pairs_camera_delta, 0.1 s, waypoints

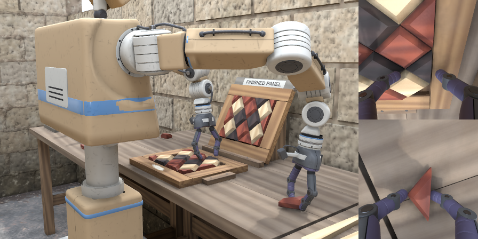R 312 216 989, -16 98 13, -22 -16 96, 33, tips 0 -25 146, 0 25 146. L 105 125 1363, 11 99 3, 82 -11 57, 56, tips 0 36 146, 0 -36 146. Base. Camera 487, -1 -98 -17

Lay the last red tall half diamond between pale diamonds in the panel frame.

R: position x=-11 y=-51 z=+1 rotation rx=+0.1 ry=-0.6 rz=-0.3 grip=-15 thumb thumb_x=+0 thumb_y=+3 thumb_z=+0 index index_x=+0 index_y=-2 index_z=+0 | L: position x=+0 y=-23 z=+16 rotation rx=+0.0 ry=+0.0 rz=-0.1 grip=+1 thumb thumb_x=+0 thumb_y=+0 thumb_z=+0 index index_x=+0 index_y=+0 index_z=+0 | base forward=+0 left=-1 turn_left=+0.0
